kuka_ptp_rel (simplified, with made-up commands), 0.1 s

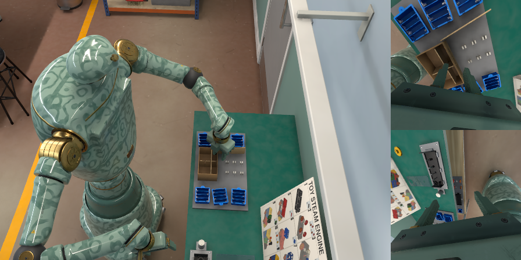R joints 20 75 -25 123 96 -82 -51, 405 -341 961, 27 22 -94, -88 -34 -33, 85. L joints 61 26 -65 89 100 -119 -19, 491 134 906, 0 0 -100, 91 -41 0, 36. Torso joints 369. Base. Camera 641 -751 2234, -17 59 -79, 96 29 1

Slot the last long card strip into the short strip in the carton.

L: PTP_REL {A1 -0.67, A2 1.48, A3 1.64, A4 -0.32, A5 0.10, A6 -0.19, A7 -11.81}
